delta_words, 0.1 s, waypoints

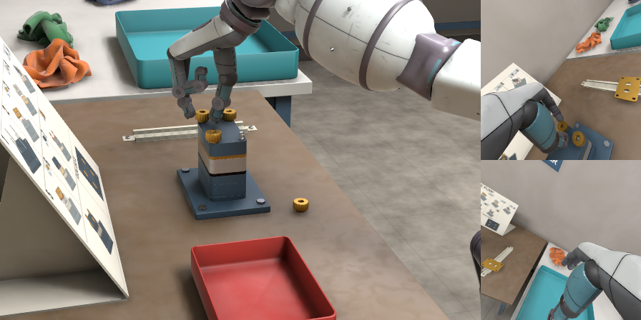R 57 140 1795, 0 100 0, -99 0 -13, 119, tips 21 -14 152, 30 130 154, 6 130 155. L -58 449 1223, 0 100 0, 94 0 -34, 13, tips 20 -34 153, 23 -80 155, 9 -55 80. Camera 585, 0 40 92, 100 -1 0

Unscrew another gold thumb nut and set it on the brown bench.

R right 0 tipaway 0 L right 0 tipaway 0 open 5t501502500i499497500m500500507
